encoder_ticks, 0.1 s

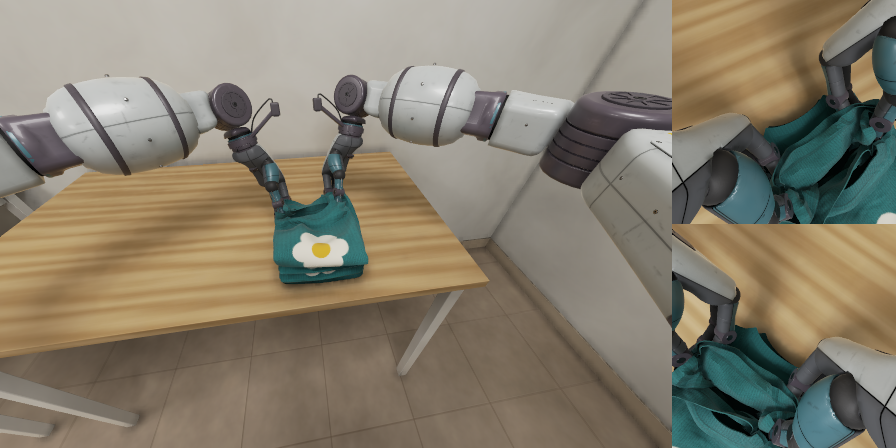R joints 128 35 -93 80 113 -92 38, 732 -102 893, -81 7 -59, 58 25 -77, 1, tips 25 49 153, 30 72 155, 6 69 154. L joints 128 34 -93 86 113 -86 52, 712 42 892, -78 -19 -59, -62 16 77, 0, tips 22 -52 151, 31 -72 154, 6 -68 153. Torso joints 291. Base. Head -10 42. Camera 257 -14 1247, 73 -13 -67, -17 -98 0
3510,2445,988,2964,3334,997,2484,1,25,49,153,30,72,155,6,69,154,3509,2436,989,3029,3337,1067,2643,0,22,-52,151,31,-72,154,6,-68,153,291,0,0,2048,1934,2526

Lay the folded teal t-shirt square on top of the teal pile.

3510,2446,989,2964,3335,995,2484,3,22,46,153,30,71,154,6,71,154,3509,2437,991,3031,3340,1064,2643,0,21,-45,153,29,-71,154,6,-72,155,291,0,0,2048,1934,2526
